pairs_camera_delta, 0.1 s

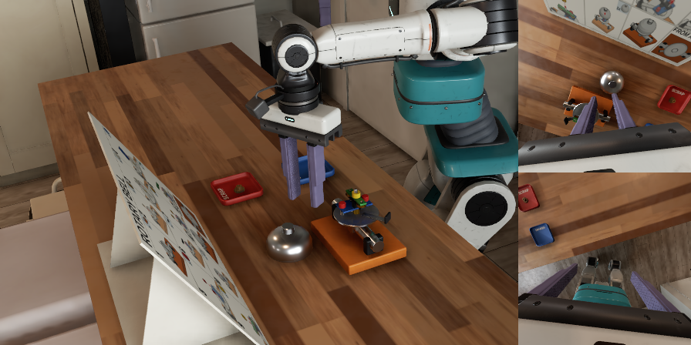R 152 -374 1522, 9 86 50, 7 -51 86, 128. L 78 37 1106, 10 86 50, -77 -25 59, 36. Base. Camera 1616, -9 -86 -50

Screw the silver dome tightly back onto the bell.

R: position x=+0 y=+0 z=+0 rotation rx=+0.0 ry=+0.1 rz=-0.1 | L: position x=-22 y=+18 z=+10 rotation rx=-0.9 ry=-7.9 rz=-3.7 | base forward=+0 left=+0 turn_left=+0.0
